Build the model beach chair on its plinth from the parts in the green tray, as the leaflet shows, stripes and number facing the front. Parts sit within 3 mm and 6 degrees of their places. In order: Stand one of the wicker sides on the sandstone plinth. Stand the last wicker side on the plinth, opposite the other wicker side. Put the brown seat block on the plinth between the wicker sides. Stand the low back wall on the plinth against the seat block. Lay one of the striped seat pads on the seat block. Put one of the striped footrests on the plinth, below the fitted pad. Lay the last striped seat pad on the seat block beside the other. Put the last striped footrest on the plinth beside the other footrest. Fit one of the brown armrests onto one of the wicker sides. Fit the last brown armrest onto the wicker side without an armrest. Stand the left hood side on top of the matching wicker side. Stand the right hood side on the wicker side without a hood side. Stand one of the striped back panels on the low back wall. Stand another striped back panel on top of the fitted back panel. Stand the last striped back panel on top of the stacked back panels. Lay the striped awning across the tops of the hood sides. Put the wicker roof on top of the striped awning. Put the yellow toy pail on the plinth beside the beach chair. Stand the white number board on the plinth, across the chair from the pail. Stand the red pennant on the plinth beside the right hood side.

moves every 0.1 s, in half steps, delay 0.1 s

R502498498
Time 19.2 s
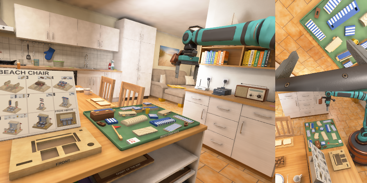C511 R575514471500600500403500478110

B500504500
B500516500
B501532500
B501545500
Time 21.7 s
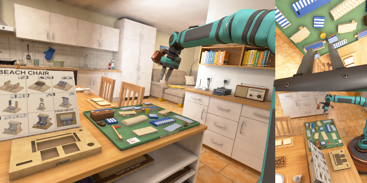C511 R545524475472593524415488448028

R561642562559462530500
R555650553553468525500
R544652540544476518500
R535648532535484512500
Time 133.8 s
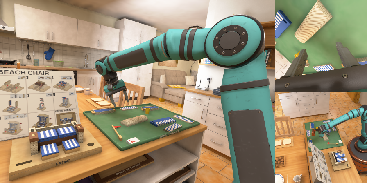C511 R488557457541588525410544494066

R602514652556578506500
R602518652558576507500
R602520652560574507500
R599526646561570509500
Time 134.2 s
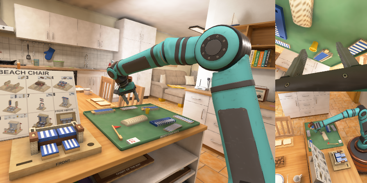C511 R504560482550581530417534545066

R591528637559564509500
R581532619552554508500
R568534599544544506500
R548534572533532504500
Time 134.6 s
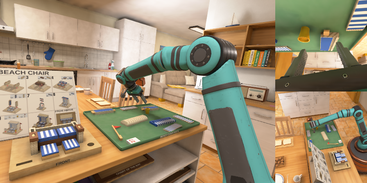C511 R518565503557574535438511578066

R531532547521520504500
R517524523513510502500
hold
hold
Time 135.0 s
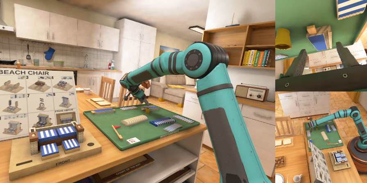C511 R523570511560571536448500585066

hold
hold
R502506500
R502518500
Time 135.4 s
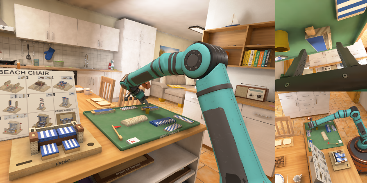C511 R523571511560571537448500585066

R500532500
R500540498
R502536498
R502526498
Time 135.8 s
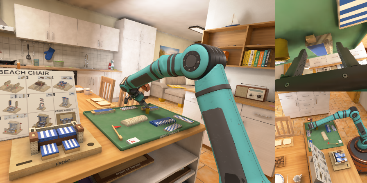C511 R522577511560571537448500585066

R502514500
R502506500500500500460
R502502500500500500460
R502500498500500500460
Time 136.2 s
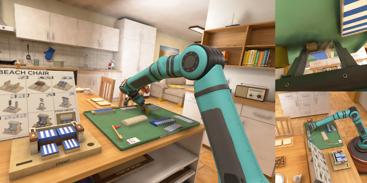C511 R523579512560571537448500585056

R502498498500500500490
R502496498500500500490
R502484498500500500490
R501466496500500502500
R493438485499500504500
R480416471495500507500
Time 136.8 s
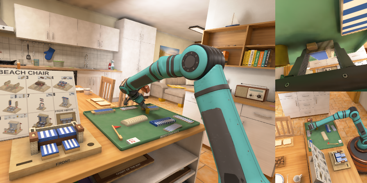C511 R522576511560571537448500585055

R458402441488500514500
R437398414484500521500
R420408391479498528500
R410418379477498531500
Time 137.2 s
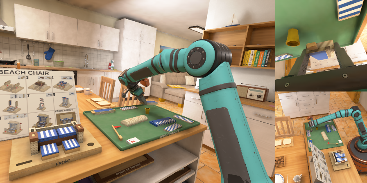C511 R515562502554578532448501585055

R404430370476498533500
R399438366474498535500
R397444363472498536500
R396448361473498538500
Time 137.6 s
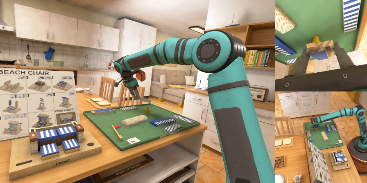C511 R500551481539590522447502584055

R394452357473498538500
R394454357473498538500
R393458355473498538500
R391460356473498538500
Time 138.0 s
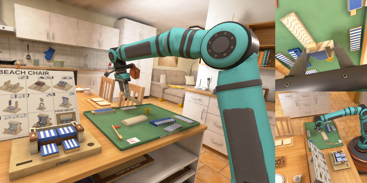C511 R483544459519598509445504583055

R391464356473498538500
R391464356473498538500
R391466356473498540500
R391468354473498540500
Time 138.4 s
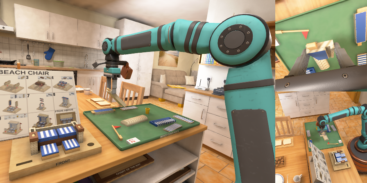C511 R465538436499600494443504582055

R391468354473498540500
R391470354473498540500
R391472354473498540500
R391474354475498539500
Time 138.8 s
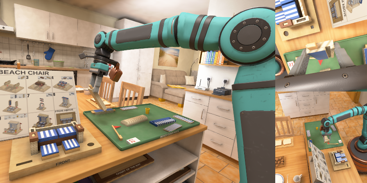C511 R447534413479596480441504581055

R391476354475498539500
R393480355475500539500
R397484363475500539500
R406490371476500537500
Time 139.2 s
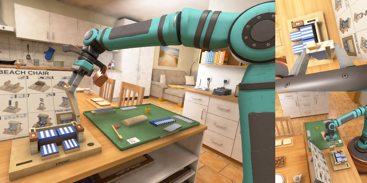C511 R429531390460585467440502580055

R420498389480500532500
R434506411484500525500
R456512439489500516500
R475516464494500509500
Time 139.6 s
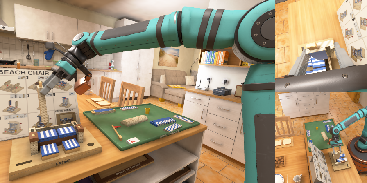C511 R416531372446574459439500579055

R491514483
R499508492498500502500
hold
R502500498
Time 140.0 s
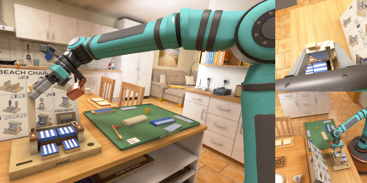C511 R414533369444571457439500579055

hold
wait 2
R502496500500500502500
R502500500
R502504502
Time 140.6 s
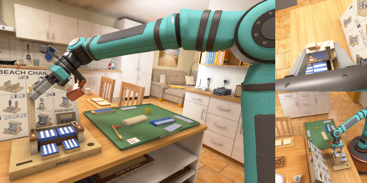C511 R414533369444571457439500579055

R504508499
R504510499
R504512499
R502512500
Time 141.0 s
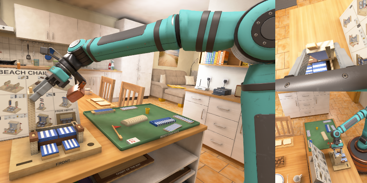C511 R414535370444571457439500579055

R502512500
R502512500
R502510500
hold
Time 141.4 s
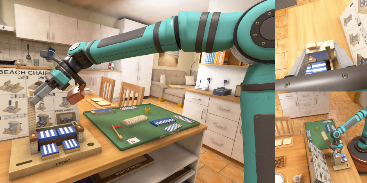C511 R414538370444571457439500579055

hold
R504498497
hold
hold
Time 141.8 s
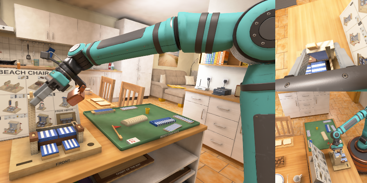C511 R414538370444571457439499579055

R502498498500500500510
R502498500500500500507
hold
hold
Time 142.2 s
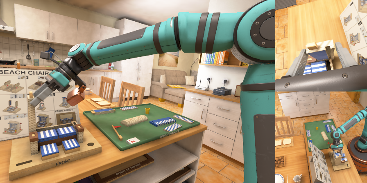C511 R414538370444571457439499579062

R504488499
R502474498
R502454498
R502436498
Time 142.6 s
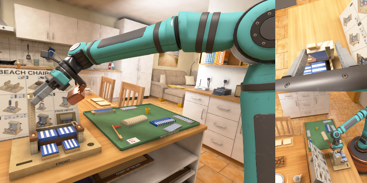C511 R414536370444571457439500579062

R507428503504496501500
R515436513509490504500
R526452532522478506500
R543472555535462512500
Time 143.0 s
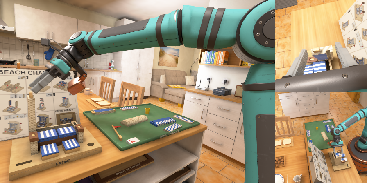C511 R416526372445572458435495576062

R558486579550446515500
R568500601560430517500
R573510615566420518460
R572518623568412518460
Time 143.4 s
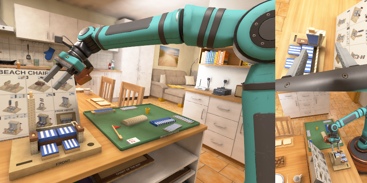C511 R425525387451579463416469544052

R571524627566408516460
R567526630564406514470
R564530632561404511500
R560534633559402509500
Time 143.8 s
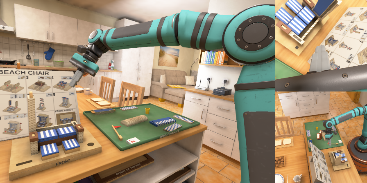C511 R435529407462587470412456484000

R555536632556398506500
R552540635554396504500
R548542635549394501500
R544546638547394499500
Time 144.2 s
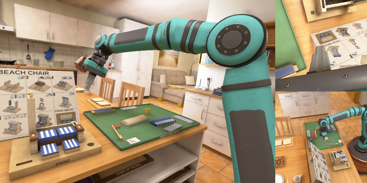C511 R444536429473594479440467428000

R540548639542394496500
R537552640540392495500
R533560642535390491500
R527568643532390488500
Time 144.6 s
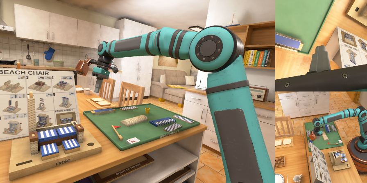C511 R449544452485598489493487401000

R522578640528394487500
R516588629524402485500
R512592606518418486500
R506590576512442490500
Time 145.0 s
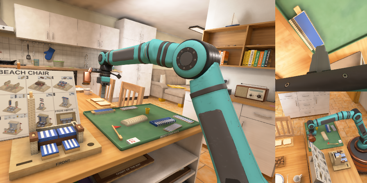C511 R452558473497600497546499411000

R504580544507464493500
R502562520
R503542506
R502520502
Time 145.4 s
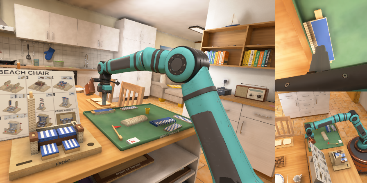C511 R452570479500600500560500420000

hold
hold
hold
hold
R502510498
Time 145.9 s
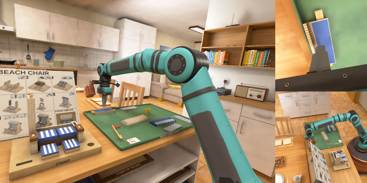C511 R452571479500600500560500420000

R502524498
R502532498
R502530500
R502520498
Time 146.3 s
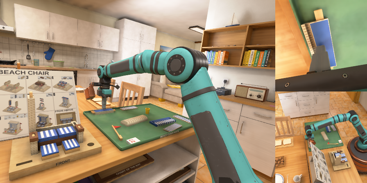C511 R452576479500600500560500420000

hold
R503502495
R505502493500498500500
R508502488
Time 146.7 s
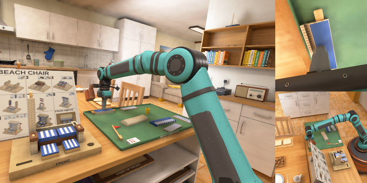C511 R452577479500600500560500420000

R511502484
R515502481
R517502481
R515502483
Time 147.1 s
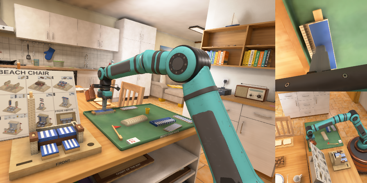C511 R454577477500600500560500420000

R513502483
R510502488
R508500490
R507490493
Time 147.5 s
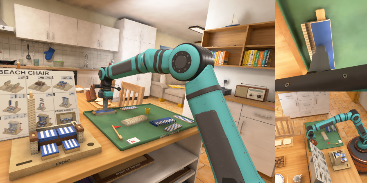C511 R456577475500600500560500420000

R507478495498500502500
R508466499492500512500
R511458506484500523500
R519462513471500538500
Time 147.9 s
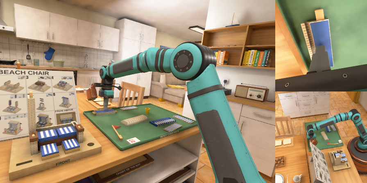C511 R456573475495600497560500420000

R524468520461500552500
R527476523453500564500
R529482525451500566540
R527490523455500561540
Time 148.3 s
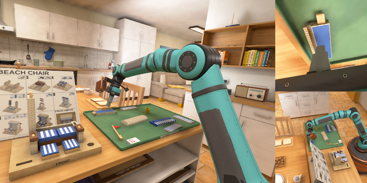C511 R461569478462588471560500420023

R524496520461500552540
R517504515473500540532
R512508510480502526500
R507506505
